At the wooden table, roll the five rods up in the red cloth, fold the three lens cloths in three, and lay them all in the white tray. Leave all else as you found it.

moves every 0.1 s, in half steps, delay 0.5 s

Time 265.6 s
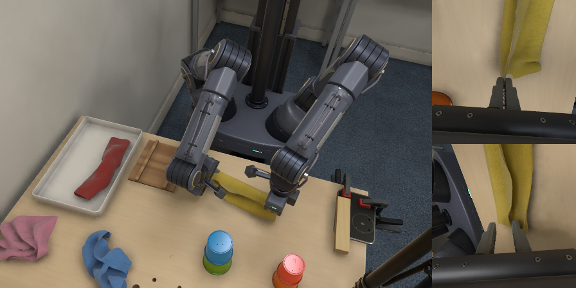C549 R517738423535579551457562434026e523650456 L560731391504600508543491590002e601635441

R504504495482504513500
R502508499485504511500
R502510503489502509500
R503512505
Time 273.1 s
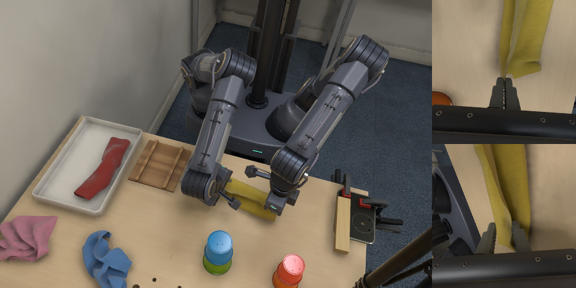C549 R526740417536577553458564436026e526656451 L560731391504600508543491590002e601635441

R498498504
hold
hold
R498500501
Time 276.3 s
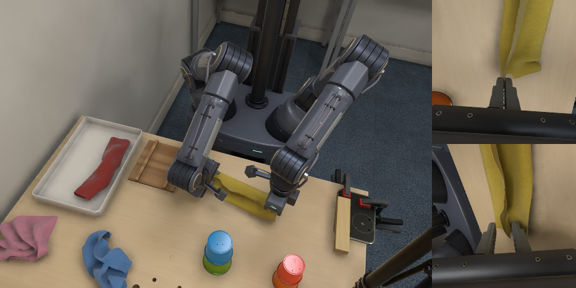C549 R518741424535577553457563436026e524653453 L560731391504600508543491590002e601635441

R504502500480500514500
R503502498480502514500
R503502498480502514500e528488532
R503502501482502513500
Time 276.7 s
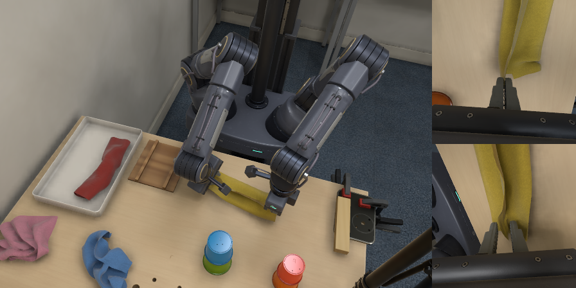C549 R518741424529586542451551429020e527648459 L560731391504600508543491590002e601635441

R501500502483500510500
R500500500488500507500
R500500500493500504500
hold
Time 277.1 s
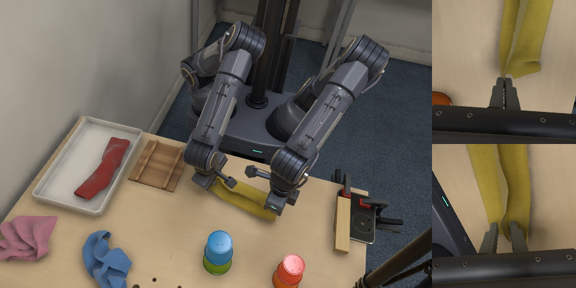C549 R519742423520593530446536424020e533644466 L560731391504600508543491590002e601635441

hold
hold
R501498502500500500495
hold
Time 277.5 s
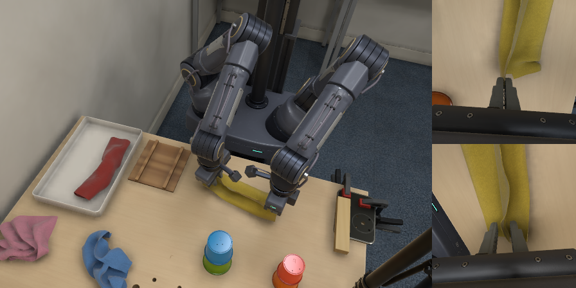C549 R519742423515597521444526421020e536643471 L560731391504600508543491590002e601635441

hold
R499498503500500500495
hold
R498498501500500500497
hold
R499500503500500500497
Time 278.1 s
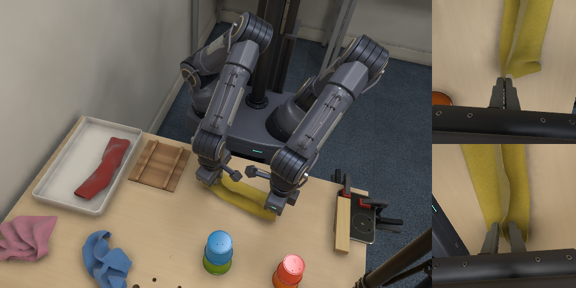C549 R520742423515597521444526421015e536643471 L560731391504600508543491590002e601635441

hold
hold
hold
hold
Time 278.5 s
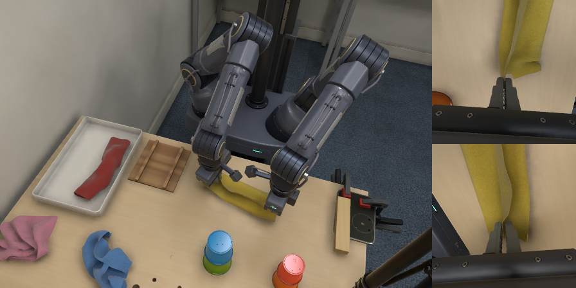C549 R519742423515597521444526421006e536643471 L560731391504600508543491590002e601635441

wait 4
Re490496499
Re462482499
Re437474500
Re427472499
Re429478498
Re431484497
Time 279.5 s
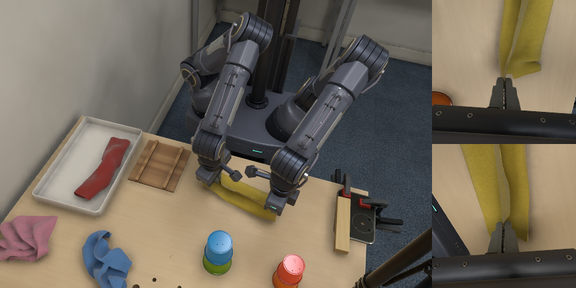C549 R520742423515597521444526421002e535642471 L560731391504600508543491590002e601635441

Re431490497
Re432492496
Re434496495
Re438500493
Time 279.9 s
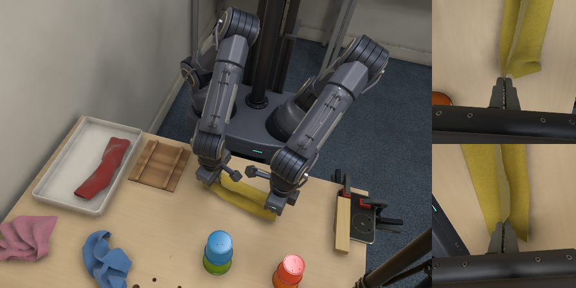C549 R520742423515597521444526421002e521637471 L560731391504600508543491590002e601635440

Re438504493
Re440506493
Re442510492
Re442512492
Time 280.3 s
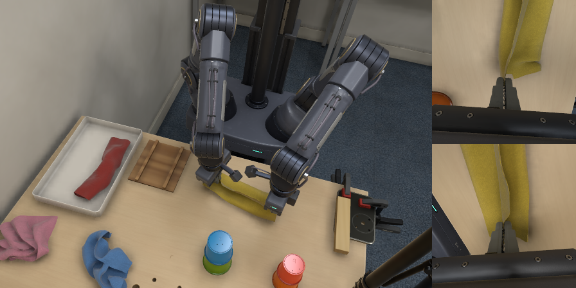C549 R519742423515597521444526421002e508635470 L560731391504600508543491590002e601635441

Re444516491
Re448516491
R500498500497500502500 L499498503496500500500
R500498500491500505500 L500500504492500502500
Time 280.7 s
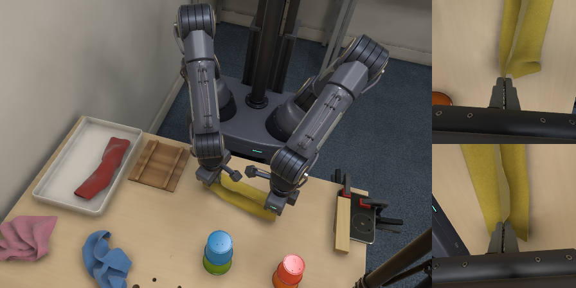C549 R519742423515597521444526421002e495636469 L560731391504600508543491590002e601635441

R501496502484498509500 L504500507485500506500
R498494501479498512500 L505500509482500508500
R500492500477498516500 L505500513478502510500
R499490498475498517500 L505502516478502510500
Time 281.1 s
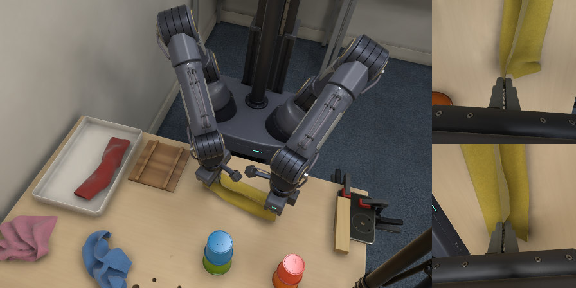C549 R519742423515597521444526421002e486638468 L560731391504600508543491590002e601634441

R499490498474498515500 L507502517478500513500
R497488499474498515500 L508502518478500513500
R497488499475496517500 L510506517478500510500
R498488501475496517500 L509508516477500509500
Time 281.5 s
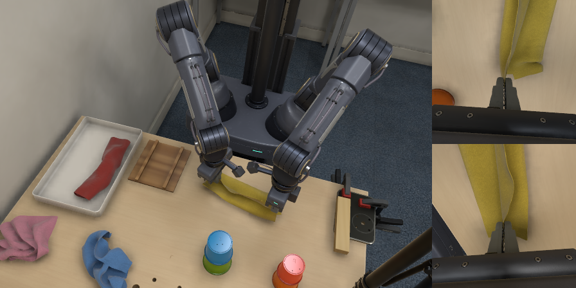C549 R519742422507599510444512418002e489634473 L560731392500600497543503590002e605632447

R500494504476498514500 L506508515478500510500
R502498508477498516500 L506508515478500510500
R503502510475498517500 L506508515478502510500
R503504510475498517500 L506510515478502510500
